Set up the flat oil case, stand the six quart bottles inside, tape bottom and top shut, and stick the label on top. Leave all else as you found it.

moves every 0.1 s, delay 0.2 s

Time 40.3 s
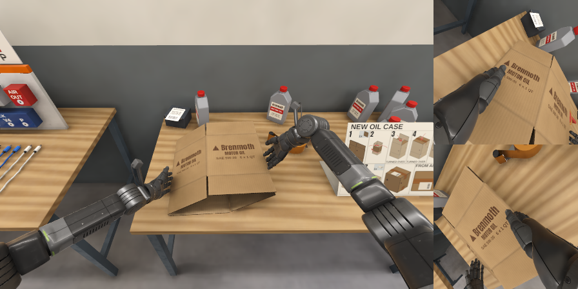C543 R537628379408538507538586535032t556604574i527644597m505658596r483649593l460621588e593595291 L470655365589527536545440434030t556396574i527356597m505346602r483350592l461374582e396602272 E500543

R465477458518501504500m500494508r499494507l499503496 L526498477504504494500r498508510l498505506
R460486459519500504500m500493509l498503495 L525498478505504491500r497509510
R456497461518500503500m501490512l496503495 L524498478505504487500r497510511l497506507
R454507464516499502500m501488514r499492509l495503495 L521497480503504483500m499503503r497511513
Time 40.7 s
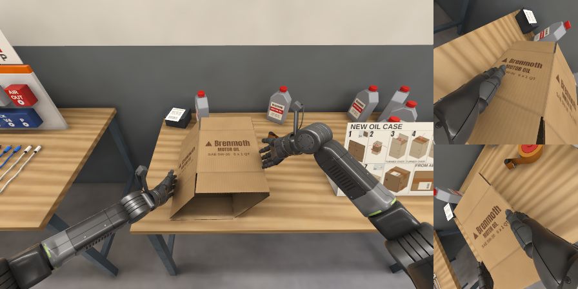C543 R528616367409536519541575552033t556604574i527644597m504659594r482649592l465621588e602600281 L476654359590526535544444429031t556396574i527356597m505345600r483350591l461373580e397607267 E500543

R453519471513498498500m499488514r499492510l489502495 L516496484501505478500m499504505r497511512
R453530477509497494500m499489512r500491510l488502494 L510495488500505473500m499504505r497514515l496507509
R453538481506497492500m498489512r500490511l486502494 L508496491499505470500r497516517l496508510
R454544482503497492500m497492508l485501495e467522495 L507496491498504469500m498506508r496517519l495510512
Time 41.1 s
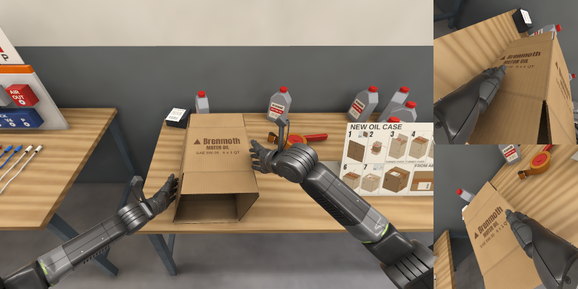C543 R516614358414541530549554569031t556604574i527644597m507655600r481649592l470622587e600607276 L476653355593513535536444425032t556396574i527356597m506342595r483348588l461372578e398610261 E500543

R454549485500496493500r502489513l483502495 L507497493498504469500m497507509r495518520l495512513
R508499505498500504500r503488514l482501497 L507502503499500506500m496508509r494519520l495512513
Rr504487515l480500498 Lm495508509r494519519l494512512
Rm498495504r505486515l481500499 Lm497505505r495515513l495510508
